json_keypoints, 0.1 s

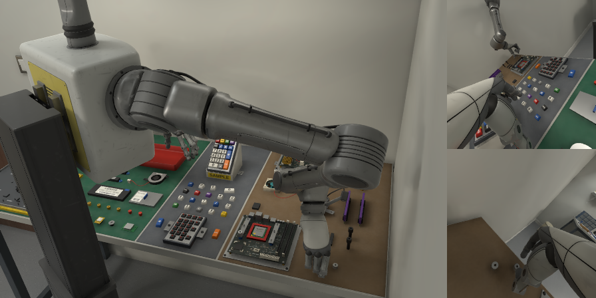R 369 -435 25, -1 -1 -100, -73 -68 2, 12, tips 16 31 122, 18 71 124, 6 47 80, -11 44 71. L 378 192 133, 0 0 -100, -14 99 0, 104, tips 9 10 133, 25 -112 135, 7 -113 135, -11 -113 131. Base. Camera -307 -903 880, 54 67 -51, 75 -66 -7
{"right": {"points": [370.7, -433.7, 145.0, 380.7, -423.9, 24.8, 357.3, -445.9, 25.3], "thumb": [16.4, 30.6, 121.7], "index": [18.2, 70.9, 123.6], "middle": [6.5, 47.1, 79.9], "ring": [-10.9, 43.7, 71.1]}, "left": {"points": [377.9, 192.1, 253.1, 369.6, 252.9, 132.9, 386.9, 130.4, 133.4], "thumb": [8.8, 9.9, 133.1], "index": [24.9, -112.5, 134.8], "middle": [6.5, -112.6, 135.3], "ring": [-11.3, -113.2, 131.3]}, "base": [0.0, 0.0, 0.000]}

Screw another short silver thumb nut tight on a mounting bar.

{"right": {"points": [370.4, -434.1, 143.9, 380.7, -424.5, 23.6, 357.1, -446.5, 24.2], "thumb": [16.5, 30.7, 121.8], "index": [18.2, 70.5, 123.6], "middle": [6.5, 47.2, 79.8], "ring": [-10.8, 43.6, 71.0]}, "left": {"points": [377.9, 192.4, 253.1, 369.6, 253.1, 132.7, 386.9, 130.6, 133.4]}, "base": [0.1, 0.0, 0.000]}
